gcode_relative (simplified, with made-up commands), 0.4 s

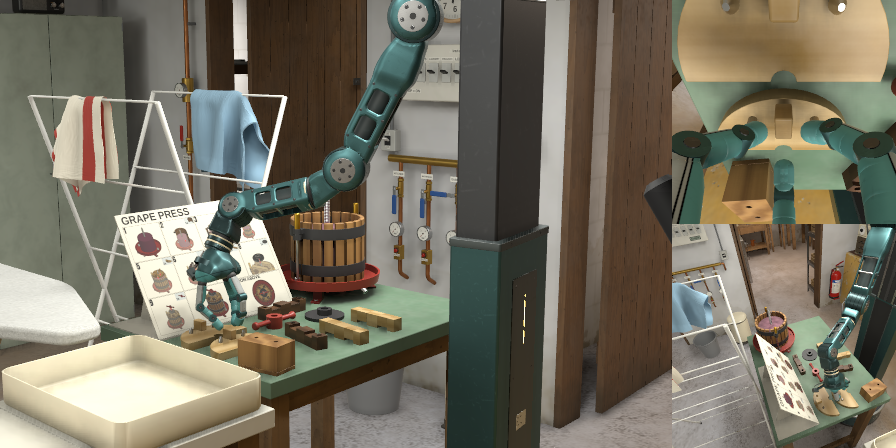R 404 221 58, -32 4 -95, -59 -79 17, 34, tips 0 -25 152, 22 13 152, -22 13 152. Base. Camera -900 1703 621, 56 -81 -18, -82 -57 0

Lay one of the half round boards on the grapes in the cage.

G91 G1 X-0.5 Y-0.5 Z-19.0 A0.0 B0.0 C0.0 S18.8
M100 (thumb) 0.0 4.6 0.1
M100 (index) -5.2 -3.0 -0.8
M100 (middle) 5.2 -2.9 -0.8
